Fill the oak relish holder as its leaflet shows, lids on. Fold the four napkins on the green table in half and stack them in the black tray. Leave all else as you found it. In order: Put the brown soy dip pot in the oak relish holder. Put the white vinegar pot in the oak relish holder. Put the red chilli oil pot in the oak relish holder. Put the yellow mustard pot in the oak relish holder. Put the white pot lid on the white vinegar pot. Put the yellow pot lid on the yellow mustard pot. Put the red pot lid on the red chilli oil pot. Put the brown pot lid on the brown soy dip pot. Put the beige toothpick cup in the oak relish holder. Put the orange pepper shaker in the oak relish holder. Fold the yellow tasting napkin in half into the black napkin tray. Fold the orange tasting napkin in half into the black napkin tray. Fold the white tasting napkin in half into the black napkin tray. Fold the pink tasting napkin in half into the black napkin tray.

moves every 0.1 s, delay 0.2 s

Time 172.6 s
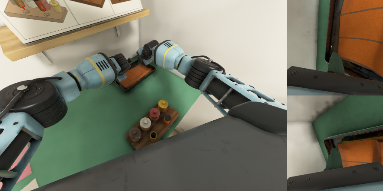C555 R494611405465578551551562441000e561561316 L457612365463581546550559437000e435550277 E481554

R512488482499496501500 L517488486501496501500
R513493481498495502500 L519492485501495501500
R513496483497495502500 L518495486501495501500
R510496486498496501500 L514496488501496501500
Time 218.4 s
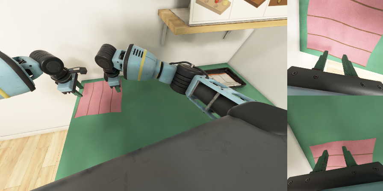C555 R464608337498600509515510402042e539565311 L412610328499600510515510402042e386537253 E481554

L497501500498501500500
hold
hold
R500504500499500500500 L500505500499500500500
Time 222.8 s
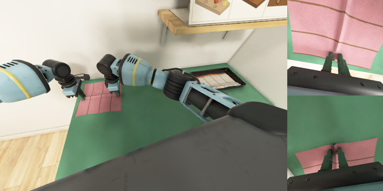C555 R462621336500600500514500401015e534569308 L410623328500600500514500401016e390545258 E481554

hold
hold
R500503502500500500495 L499503500500500500495
hold
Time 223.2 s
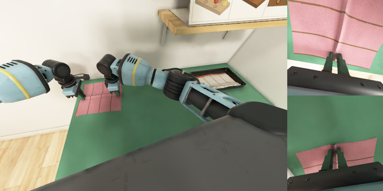C555 R462621336500600500515500401013e534569308 L410623328500600500514500401013e390545257 E481554

R500503501501500500497 L499503501499500500497
hold
L499503500500500500497
hold
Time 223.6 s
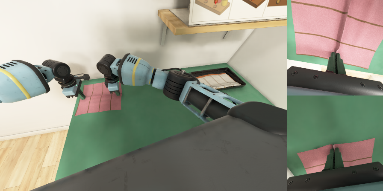C555 R462621336500600501515501401002e534569308 L410623328500600499514499401002e391545258 E481554

R500503501500501500497
L499503500500500500504
R500503501500500500500
R500503501500500500504
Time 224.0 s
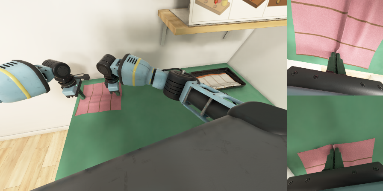C555 R462621336500600501514501401002e534569308 L410623328500600499514499401002e390545257 E481554

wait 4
R500500501501500500500 L500500501501500500500
R499495500502500501500 L501495501502500501500
R499488500504500501500 L501488501504500501500
R500481500505500501500 L500481500505500501500e492485493
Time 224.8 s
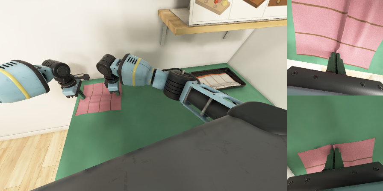C555 R462620336500600502514502401002e535569308 L411622328500600501514501401002e390544257 E481554

R500476499506500501500 L500476500506500501500
R500473500508500501500 L500473500508500501500
R501471501511499501500e509487507 L500470500511500501500
R501471500513499502500e510486507 L500470499512499502500
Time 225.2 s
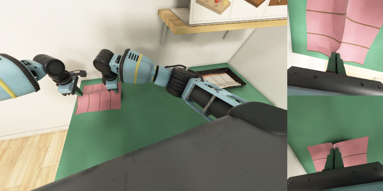C555 R462610336498599512514513402002e537566310 L411612328498599511514511402002e385537252 E481554

R501473500514499503500 L501472499513498503500
R502475501514499502500 L502474499514499503500
R502476501514499502500 L502476500515499502500
R503476502514498503500 L503476500515498503500
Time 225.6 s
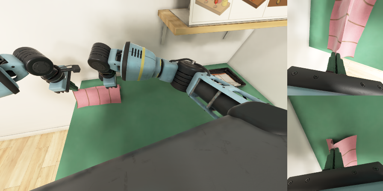C555 R463598336494594533515533407002e541561313 L411600328494595531515531406002e379531244 E481554

R506481504514497503500 L507480500514497503500
R510485507514497503500 L511482501514497503500
R512488508513496503500 L514486501513496504500e500493498
R514490509513495504500 L516489501513495504500
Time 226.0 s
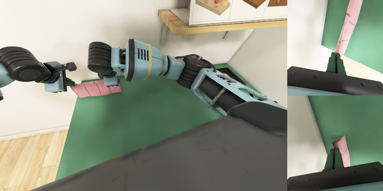C555 R465589338488584552516554417002e547559315 L414590328489585551516552416002e376529239 E481554

R516491509513495504500 L517490501513495504500
R515490510513495504500e525509500 L517489501513495504500
R515490510513495504500e524517497 L517490501513494504500
R516490510513495504500e526518496 L519491502513494504500
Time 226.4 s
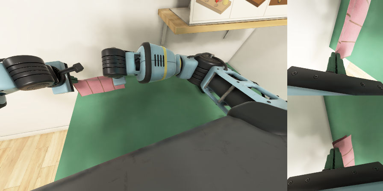C555 R473584342478570568518572433002e558561316 L422584329478571567519571432002e378527241 E481554

R519492512513494504500e530521494 L523493502512494504500
R523494515511493504500e536524491 L527493503511493504500
R528497518509491504500e543527486 L534496504509492504500
R533499521507490503500e549521483 L540499505507490504500
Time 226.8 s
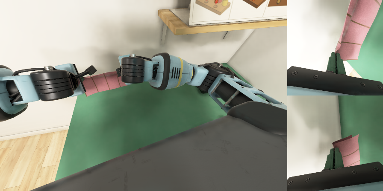C555 R482580348467555576520583448002e572570314 L434581330467556576521583448002e385528250 E481554

R535500522506490503500e553508484 L542500506506490504500
R534500522506490504500e553497484 L542500506505490503500
R531500520506491504500e548492484 L539500505505490503500
R527500518505492503500 L535500505505491503500
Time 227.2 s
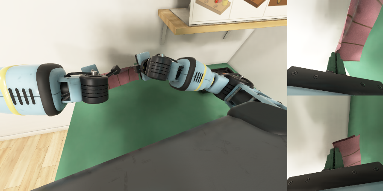C555 R497580358453546575523589460002e594574306 L452580332453547575523588459002e404531267 E481554

R523500515504493502500 L529501504504493502500
R519499512503494502500 L524500504503495502500
R514500509502496502500 L518501503503496502500
R509500506502497501500 L513501502
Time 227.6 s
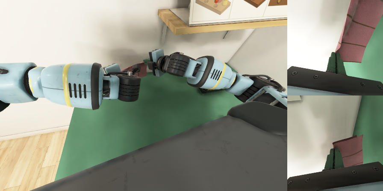C555 R507580364444540573523592467002e609571300 L464581334444541572524591466002e422535275 E481554

R504500503 L506500501501499500500
R501500501 L502500500
hold
hold
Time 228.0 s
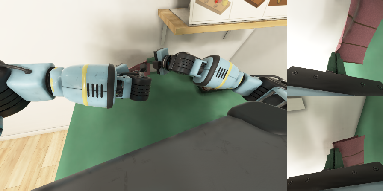C555 R508580365442539572523592469002e612570299 L467581334443540572524592468002e427536276 E481554

hold
hold
hold
hold
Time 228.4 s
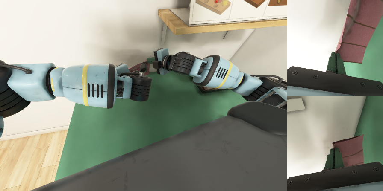C555 R508580365443539572523592469002e612570299 L467581334443540572524592468002e427536276 E481554

hold
hold
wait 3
B500498494
B500495483
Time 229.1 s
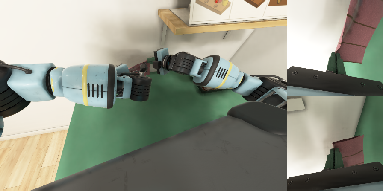C555 R508580365443539572523592469002e612570299 L467581334443540572524592468002e427536276 E481554

B499491471
B499487459
B499484448
B498482439
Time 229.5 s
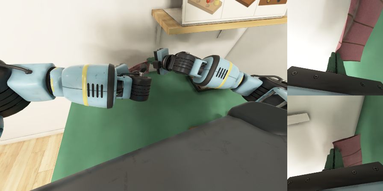C555 R509580365443539572523592469002e615570297 L467581334443540572524592468002e429536278 E481554

B498480433
B498478429
B497477426
R501500500500500501500 B497477426
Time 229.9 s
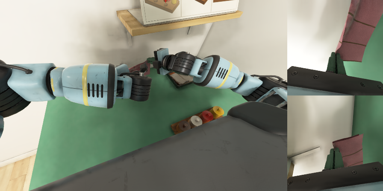C555 R508580365443539572523592469002e616570296 L467581334443540572524592468002e430536279 E481554

R500500499 B497478428
B498480432
B498482439
B498484448
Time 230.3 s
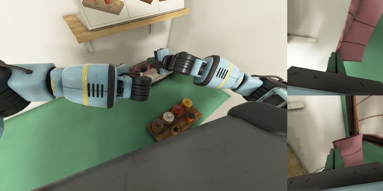C555 R508580365442538572523592469002e612570298 L467581334443540572524592468002e426536276 E481554

B499487457
B500491468
B500495481
hold
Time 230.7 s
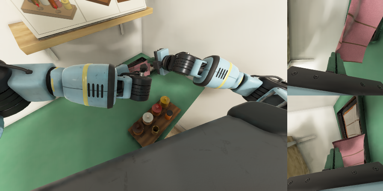C555 R508580365442538572523592469002e611570298 L466581334443540572524592468002e426536276 E481554

hold
hold
hold
hold
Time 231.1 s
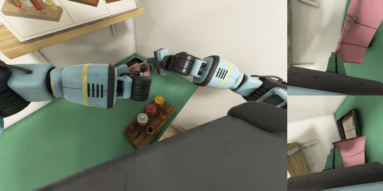C555 R508580365442538572523592469002e612570299 L467581334443540572524592468002e427536276 E481554

hold
hold
hold
hold
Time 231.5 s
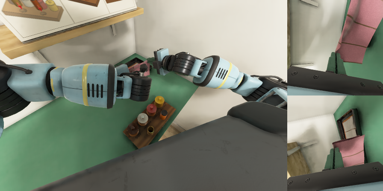C555 R508580365442538572523592469002e612570298 L467581334443540572524592468002e427536276 E481554

hold
hold
hold
hold
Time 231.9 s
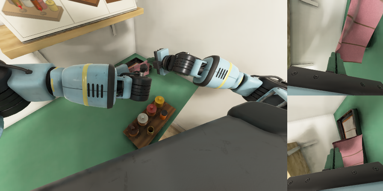C555 R508580365442538572523592469002e612570298 L467581334443540572524592468002e427536276 E481554

hold
hold
hold
hold
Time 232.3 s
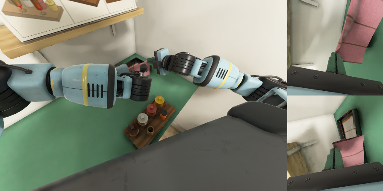C555 R508580365442538572523592469002e612570298 L467581334443540572524592468002e427536276 E481554

hold
hold
hold
hold
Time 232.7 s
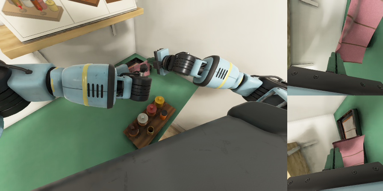C555 R508580365442538572523592469002e612570298 L467581334443540572524592468002e427536276 E481554

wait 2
R499500504 L499500503
R497500508500499499500 L498500507500499500500
R495500513500498499500 L496500511500498500500
R493499518500498500500 L495500515499498500500
R490500524499497500500 L494500519499497499500
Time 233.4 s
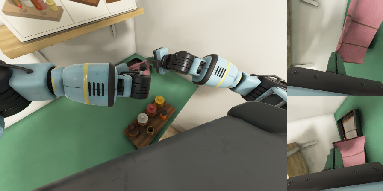C555 R507580370441539571524592469002e610570300 L465581338441540570525592469002e427536276 E481554

R489500528499496499500 L494500523500497499500
R488500531500496499500e483490514 L493499526500497500500
R488499531500496500500 L493499526499497499500
R488499532499496500500 L492499526499496499500
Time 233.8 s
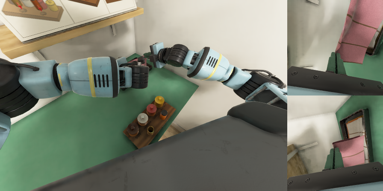C555 R502580380438540568527592470002e603567305 L463581347438541567527591469002e430537277 E481554

R488500532499497500500 L492499526500496499500e515502503
R487501531499497499500 L492501526500497500500e515502502
R487502530499496499500 L491502525500497500500e516504502
R485505528 L489506524499497499500
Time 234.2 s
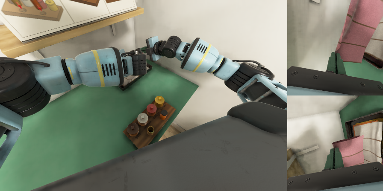C555 R496580396434542563529591470002e593562311 L459581360434542562530591470002e436539278 E481554

R484509526500498500500 L487509522499498499500
R482512524500498499500 L485512520500498499500
R481512523500498499500 L483513520
R481512521 L483511518500499500500
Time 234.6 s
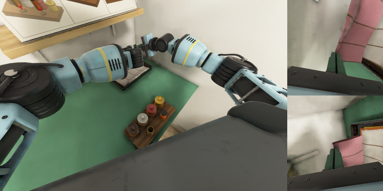C555 R488584408432543560531590471002e578561315 L453585370432544559533590470002e442543278 E481554

R483511518 L484510517
R486508514500500499500 L487507514500500500500
R489505511 L489505510
R492503508 L493503507
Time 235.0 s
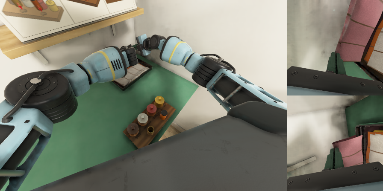C555 R482588414431543559532590471002e560561316 L447589376432544558533590470002e447548278 E481554

R495502505 L495502504
hold
hold
hold
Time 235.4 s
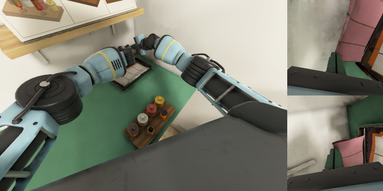C555 R479589416431543559532590471002e552560315 L444590378432544558533590470002e449549278 E481554

hold
hold
L499500500
hold
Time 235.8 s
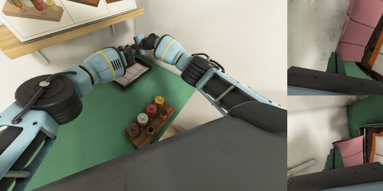C555 R479589417432543559532590471002e552560316 L444590378432544559533590470002e449549278 E481554

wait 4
R501503499 L501502499499500499500
R503506497499500499500 L503505497
R506510495498500498500 L506510495498499498500
R508512493497500497500 L508513493497499497500
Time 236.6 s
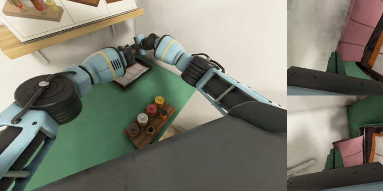C555 R480590416432544559532590471002e553561316 L444590378432545558533589470002e448550278 E481554

R510514491496500496500 L510514491496500496500
R510514490495500495500 L511514490496500495500
R511514489495499494500 L511514490495500494500
R512512489495499494500 L512513490495500494500
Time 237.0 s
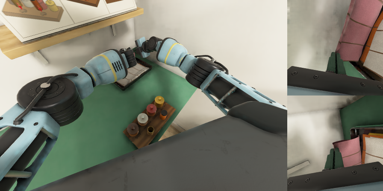C555 R484596412435551556538586465002e560563316 L449597374435552555539585465002e448551278 E481554

R512512490495500494500e514496502 L512512490495500494500
R511511490495500494500 L512512490495500494500e497499500
R511511489495500495500 L511512490495500495500
R512511489495500495500 L512511489495500495500
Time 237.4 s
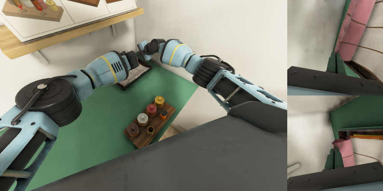C555 R489601408440561552546579459002e567561316 L454602369440562551547578459002e446552278 E481554

R513512489495500495500 L513512489495500494500
R512511489496500495500 L513511489496500495500
R512511489496500495500 L512512488496500495500
R513511489496500495500 L513512488496500495500
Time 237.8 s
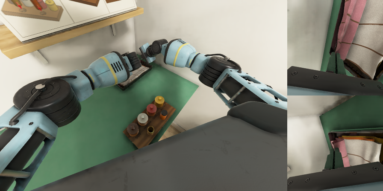C555 R494605404444568548550574455002e572561316 L459606365445569547552572454002e446553278 E481554

R513510488496499495500 L513511489496500495500
R513510488496499495500 L514510489496500496500
R512509489496500496500 L513508489497500496500
R511508491497500497500 L511508490497500497500
